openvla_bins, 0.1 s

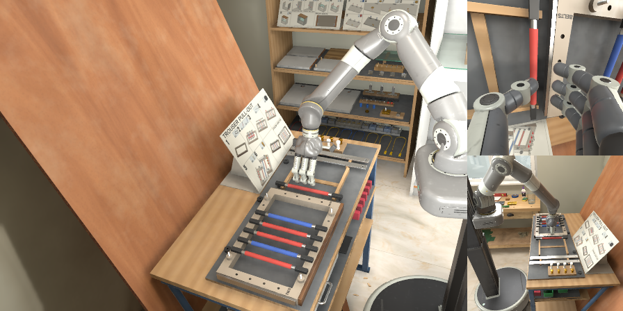R 288 86 1717, 0 93 37, -47 33 -82, 21, tips 0 -23 176, 30 21 178, 0 21 178, -30 21 178. Base. Camera 2060, -12 -81 -58

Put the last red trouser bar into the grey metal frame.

130 133 133 128 128 128 36 128 128 128 128 128 128 128 128 128 128 128 128 128 128 128
